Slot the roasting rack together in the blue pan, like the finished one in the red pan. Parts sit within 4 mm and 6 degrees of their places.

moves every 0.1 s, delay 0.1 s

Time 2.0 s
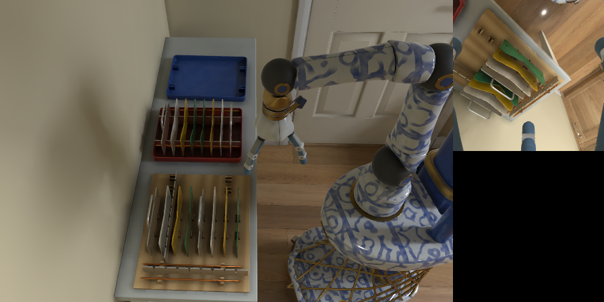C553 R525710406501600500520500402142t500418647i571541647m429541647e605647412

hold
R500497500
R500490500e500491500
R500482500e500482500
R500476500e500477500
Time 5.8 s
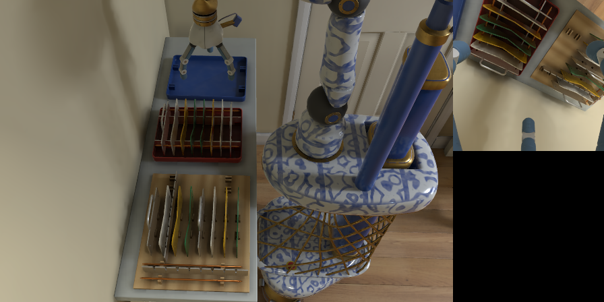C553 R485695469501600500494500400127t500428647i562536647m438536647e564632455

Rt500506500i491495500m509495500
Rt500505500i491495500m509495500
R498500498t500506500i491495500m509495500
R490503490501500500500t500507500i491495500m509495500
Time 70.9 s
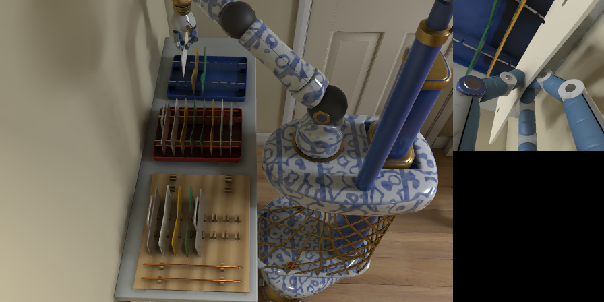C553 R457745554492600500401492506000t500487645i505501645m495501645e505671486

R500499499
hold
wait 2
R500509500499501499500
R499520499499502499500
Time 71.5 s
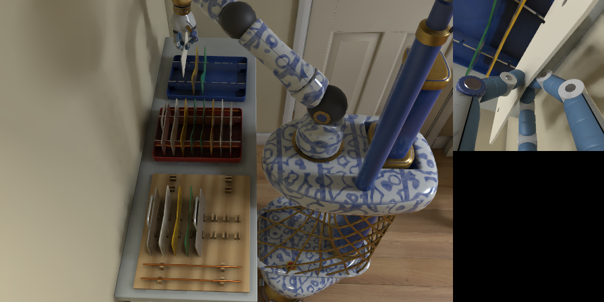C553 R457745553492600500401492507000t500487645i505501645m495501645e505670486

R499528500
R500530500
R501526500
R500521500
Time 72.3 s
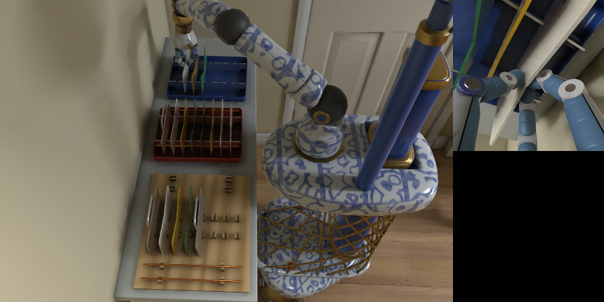C553 R457765553493600499401493508000t500487645i505501645m495501645e502677488

R500509499
hold
hold
hold
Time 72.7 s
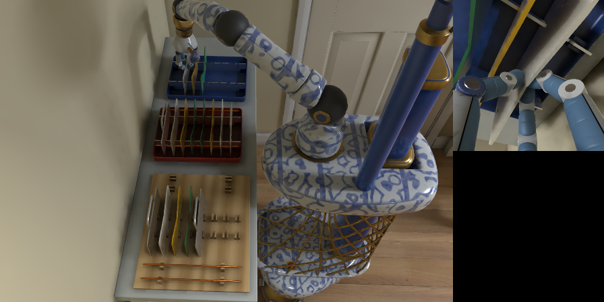C553 R457768553493600499401493508000t500487645i505501645m495501645e501679489

Rt500510495i486493491m514493491
Rt500500501i499500500m501500500
Rt500499500i501500500m499500500
Rt500499499i501501499m499501499
Rt500499499i501501499m499501499
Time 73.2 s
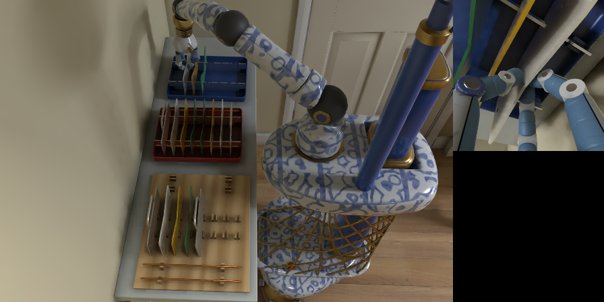C553 R457768553493600499401493508004t500485646i506502646m493502646e501679489

Rt500498499i502501499m499501499
Rt500493500i509506501m492505501
Rt500493501i509506501m492506501
Rt500496501i507506501
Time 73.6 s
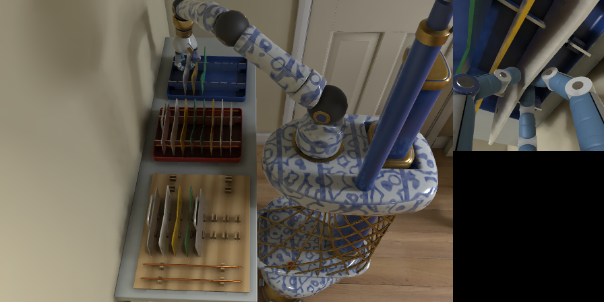C553 R457768553493600499401493508014t500480646i511505645m488505645e501679489

Rt500501501i504503501m496503501
Rt500503501m498502501
Rt500502500
Ri501501500
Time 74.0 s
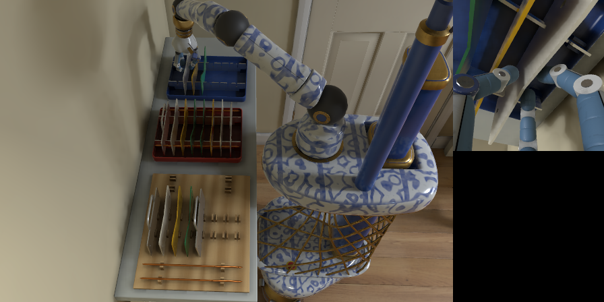C553 R457768553493600499401493508023t500480647i516509646m483509647e501679489

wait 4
R500500501
hold
hold
hold
R501489500t500497500i502501500m497502500
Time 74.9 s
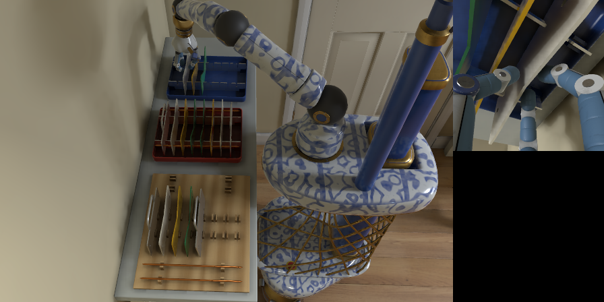C553 R457768553493600499401493508023t500480646i517510646m483509647e501679489

R501476500500500499500
R500464498500500498500t500498500i502501500e501491494
R500459493500499496500
R501461478500498495500
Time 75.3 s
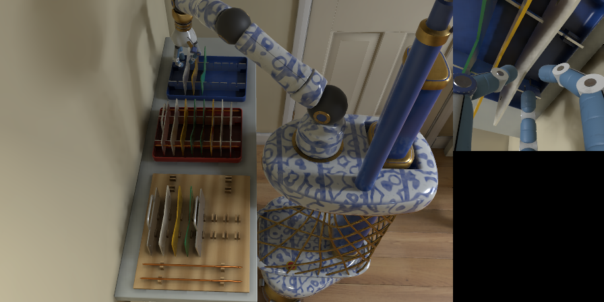C553 R457759553494600499401494508028t500477647i519511646m481511647e502676487

R503467463500499496500
R504480450
R505493444500500499500
R506499442500499499500
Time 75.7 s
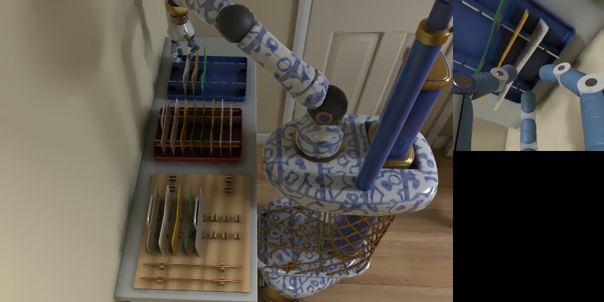C553 R458746539499600499400499507029t500477647i519511646m480511647e504665476

R506500442e514477458
R506499441
R506500441
R506500442
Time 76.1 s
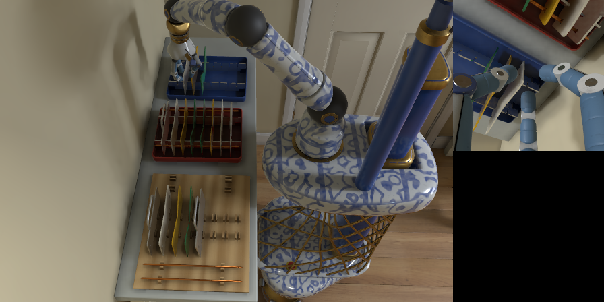C553 R460746515499600500400499506029t500477647i519511646m480511647e510655458

R505500442500500500500
R505499442
R506499442e521488473
R506500442
